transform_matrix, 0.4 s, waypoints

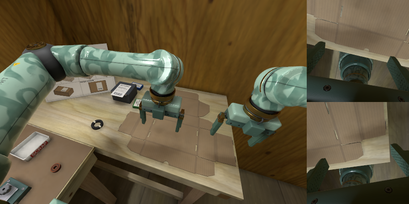R 426 -165 155, 1 7 -100, -2 -100 -7, 110. L 404 73 165, 0 0 -100, -1 -100 0, 110. Base. Head 16 42. Camera 142 23 512, 71 20 -68, 28 -96 0
right matrix: 1.000 -0.020 0.013 0.426 -0.021 -0.997 0.072 -0.165 0.011 -0.073 -0.997 0.155; gripper: 0.110
left matrix: 1.000 -0.007 0.000 0.404 -0.007 -1.000 0.002 0.073 0.000 -0.002 -1.000 0.165; gripper: 0.110
base: 0.000 0.000 0.000
head: 0.280 0.741

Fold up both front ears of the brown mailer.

right matrix: 1.000 -0.022 0.014 0.426 -0.023 -0.997 0.075 -0.165 0.012 -0.076 -0.997 0.133
left matrix: 1.000 0.000 -0.001 0.404 0.000 -1.000 0.000 0.073 -0.001 0.000 -1.000 0.163
base: 0.000 0.000 -0.001
